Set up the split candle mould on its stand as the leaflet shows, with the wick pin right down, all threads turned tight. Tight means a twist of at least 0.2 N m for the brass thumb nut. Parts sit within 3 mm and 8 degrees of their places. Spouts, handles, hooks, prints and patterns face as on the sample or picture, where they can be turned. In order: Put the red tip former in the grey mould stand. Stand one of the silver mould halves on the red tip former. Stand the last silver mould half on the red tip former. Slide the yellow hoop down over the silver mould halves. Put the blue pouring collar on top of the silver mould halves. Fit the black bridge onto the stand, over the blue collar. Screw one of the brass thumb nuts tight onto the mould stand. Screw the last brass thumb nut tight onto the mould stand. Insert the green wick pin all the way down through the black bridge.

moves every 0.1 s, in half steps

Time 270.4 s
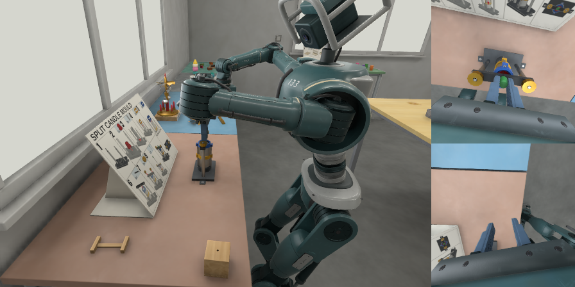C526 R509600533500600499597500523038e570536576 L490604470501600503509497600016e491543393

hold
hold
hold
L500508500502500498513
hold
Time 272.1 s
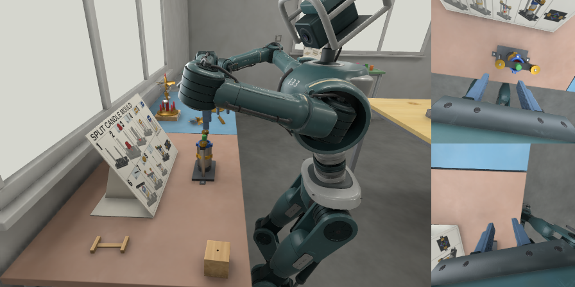C526 R509600533500600499597500523038e570536576 L494584456501600504509496600065e493532380

L515482447
L510490465
L505494480
L502498492
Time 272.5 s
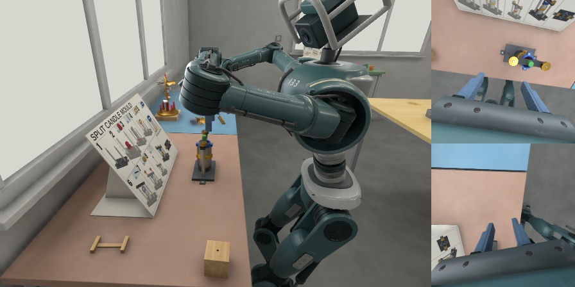C526 R509600533500600499597500523038e570536576 L496581448501600504509496600080e495532371

hold
hold
hold
hold
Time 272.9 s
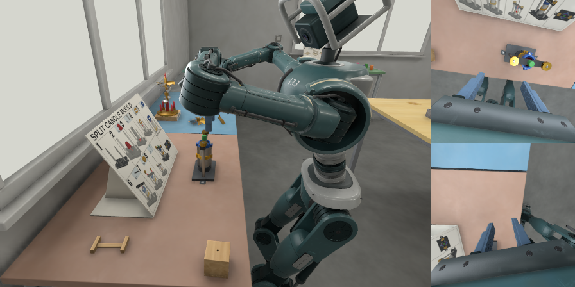C526 R509600534500600499597500523038e570536576 L496581448501600503509496600080e495532371

hold
hold
hold
hold
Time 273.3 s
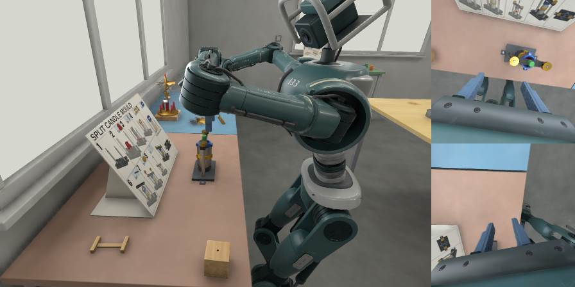C526 R509600533500600499597500523038e570536576 L496581448501600503509497600080e495532371

done
